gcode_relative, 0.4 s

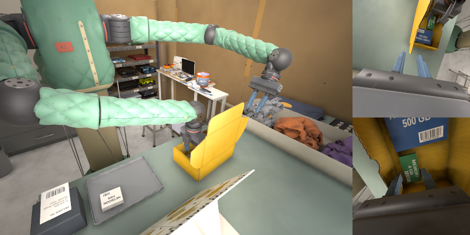R 672 294 43, 0 0 -100, 100 10 0, 51. L 763 543 239, 1 -46 -89, -99 -11 5, 30. Base. Camera 1095 -70 560, -71 47 -51, 55 83 0

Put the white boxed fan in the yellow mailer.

T1 G91 G1 X4.1 Y-21.0 Z60.2 A1.0 B-0.7 C-5.4 S54.0
T2 G91 G1 X-0.7 Y0.0 Z0.6
